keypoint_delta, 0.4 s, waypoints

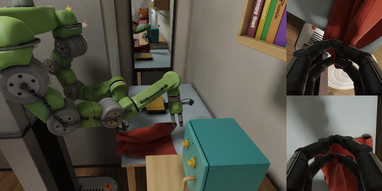R 165 557 706, 17 99 1, -6 2 -100, 0, tips 18 -3 146, 18 5 148, -18 6 143, -18 -9 144. L -131 597 710, 0 100 -10, 53 -8 -85, 0, tips 19 1 146, 18 -8 147, -18 -7 147, -18 8 147. Base. Camera 1444, -1 48 88, 100 2 0

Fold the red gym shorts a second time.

R500500507500500499500499499t500532476i500451456m500462472r500539471 L499500507501501498501501498t500467474i500547460m500547460r500453461 B500493501
